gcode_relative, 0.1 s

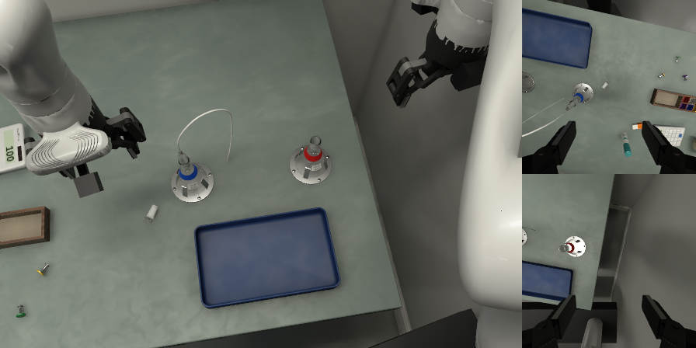R 470 -414 283, 0 0 -100, 0 -100 0, 85. L 539 70 260, 0 0 -100, 0 100 0, 85. Camera 196 -62 886, 36 -12 -93, -34 -94 -1

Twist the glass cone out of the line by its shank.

T1 G91 G1 X0.0 Y0.0 Z0.0 A0.0 B0.0 C0.0 S85.3
T2 G91 G1 X0.7 Y-1.3 Z-1.0 A-0.3 B0.6 C0.5 S45.4
